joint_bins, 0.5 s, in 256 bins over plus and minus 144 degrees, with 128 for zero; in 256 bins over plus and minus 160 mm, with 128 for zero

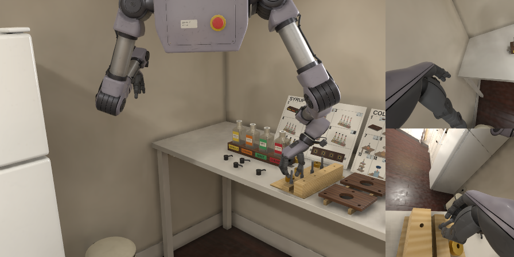R joints -24 27 92 64 -78 -111, 169 -335 67, 0 0 -100, -18 98 0, 20, tips 15 28 124, 22 63 125, 5 63 125, -11 40 67, -27 38 60. L joints -5 20 128 15 -84 13, 430 331 356, 0 0 -100, -100 0 0, 96, tips 15 12 123, 26 -105 124, 5 -106 125, -16 -106 122, -40 -102 103. Torso joints 692. Base. Camera -1281 -78 703, 95 9 -29, 8 -100 -4

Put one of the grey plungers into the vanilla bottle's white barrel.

129 128 127 128 128 127 14 128 132 128 127 122 128 128 122 128 128 128 128 128 128 128 128 128 128 128 128 128 255 128 128 128 128 128 128 128 128 128 128 128 128 128 128 128 128 128 128 128
